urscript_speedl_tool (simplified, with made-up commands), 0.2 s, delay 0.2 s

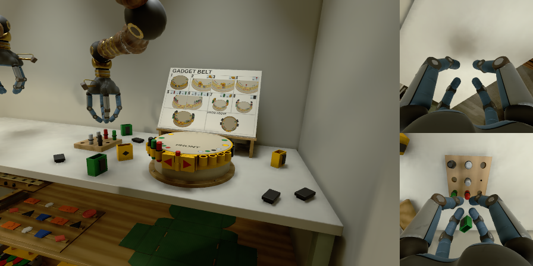R -414 189 934, 0 100 0, -51 0 86, 24, tips 0 -22 179, 22 0 179, 0 22 179, -22 0 179. L -889 88 1010, 0 100 0, 97 0 -23, 50, tips 0 35 179, 34 0 178, 0 -35 179, -35 0 179. Base. Camera 303, 1 25 97, 100 -4 0

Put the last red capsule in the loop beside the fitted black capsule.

right: speedl(in_tool([0.005, -0.001, 0.045, 0.00, 0.00, 0.00]), a=5)
right: rq_move(223)
right: set_thumb([0.000, 0.000, 0.000])
right: set_index([0.000, 0.000, 0.000])
right: set_middle([0.000, 0.000, 0.000])
right: set_ring([0.000, 0.000, 0.000])
left: speedl(in_tool([0.000, 0.000, 0.000, 0.00, 0.00, 0.00]), a=5)
left: rq_move(190)
left: set_thumb([0.000, 0.000, 0.000])
left: set_index([0.000, 0.000, 0.000])
left: set_middle([0.000, 0.000, 0.000])
left: set_ring([0.000, 0.000, 0.000])
set_base([0.000, 0.000, 0.00])
